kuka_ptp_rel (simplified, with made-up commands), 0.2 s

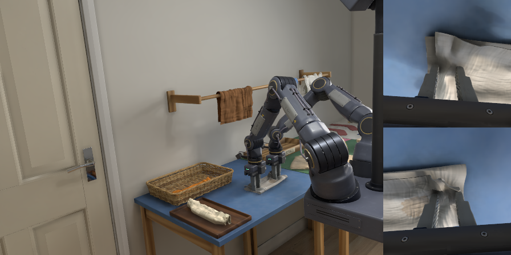R joints 10 59 24 92 121 -50 -133, 506 -127 15, 1 -1 -100, 6 -100 1, 24. L joints -37 65 -31 90 15 36 12, 494 51 15, 0 0 -100, 7 -100 0, 25. Torso joints 524. Base. Camera -476 1191 631, 76 -62 -20, -64 -76 -9

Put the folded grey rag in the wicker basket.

R: PTP_REL {A1 0.26, A2 -0.14, A3 0.12, A4 0.32, A5 0.03, A6 0.33, A7 -0.05}
R: GRIP(21.4)
L: PTP_REL {A1 -0.36, A2 0.24, A3 -0.25, A4 -0.20, A5 -0.08, A6 0.25, A7 0.34}
L: GRIP(22.0)
